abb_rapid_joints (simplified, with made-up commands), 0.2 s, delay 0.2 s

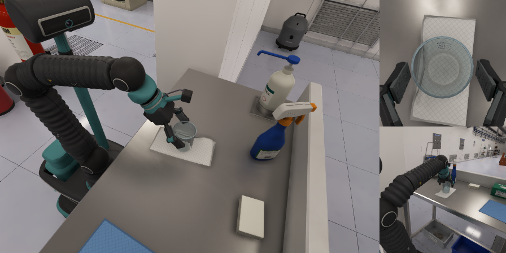R joints -5 -21 97 8 67 -12, 450 59 945, 59 17 -79, 27 -96 0, 86. Torso joints 136. Camera 573 -294 1410, -19 63 -76, 92 38 9
MoveAbsJ [-4.5,-20.7,97.0,7.6,66.7,-11.7], v10, fine, tool0;
g_MoveTo 85.9;
Set_torso [136.1];

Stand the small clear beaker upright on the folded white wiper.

MoveAbsJ [-2.9,-22.5,91.6,8.3,74.1,-12.4], v150, fine, tool0;
g_MoveTo 96.0;
